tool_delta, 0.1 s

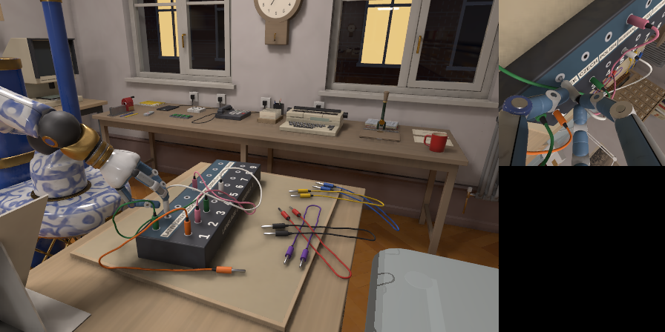R -200 345 696, 70 68 22, 65 -73 20, 12, tips 0 -27 146, 7 2 146, -8 2 146. Base. Camera 478, 0 36 93, 100 -1 0

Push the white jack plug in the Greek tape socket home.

R501497503500500500508t500500500i480496487m522496487 B500500500
